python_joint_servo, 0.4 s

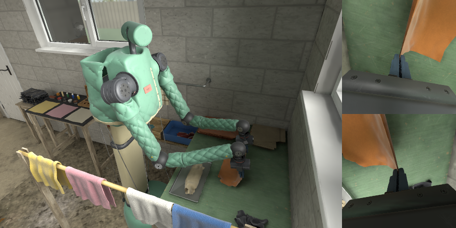R joints 16 -6 -12 94 -5 -99 -79, 778 -69 932, 22 1 -98, 98 1 22, 3. L joints 18 11 -19 97 13 -98 -69, 776 169 932, 22 0 -98, -97 -1 -22, 3. Torso joints 944. Base. Camera 780 -1052 1974, -36 77 -53, 92 39 -6
right.servo_j([0.288, -0.113, -0.208, 1.648, -0.093, -1.726, -1.378])
right.gripper.move(0.003)
left.servo_j([0.321, 0.197, -0.338, 1.698, 0.220, -1.713, -1.205])
left.gripper.move(0.003)
torso.move(0.944)
base.move(0.000, 0.000, 0.000)

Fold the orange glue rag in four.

right.servo_j([0.343, -0.111, -0.201, 1.545, -0.083, -1.696, -1.376])
right.gripper.move(0.004)
left.servo_j([0.372, 0.186, -0.346, 1.598, 0.224, -1.683, -1.218])
left.gripper.move(0.004)
